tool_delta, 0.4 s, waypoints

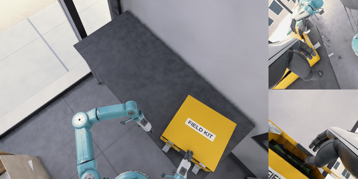R 268 1193 72, 42 61 68, 32 -80 51, 26, tips 15 26 124, 21 67 126, 4 68 125. L 15 1175 224, 0 100 1, -80 0 60, 50, tips 15 -14 124, 21 -79 125, 4 -79 125. Base. Camera 1339, -4 92 39, 100 4 0

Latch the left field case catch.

R500492506499500499498t500502500i500500500m499499500 L500500500500500500499t500499500i500500500m500500500 B500500500
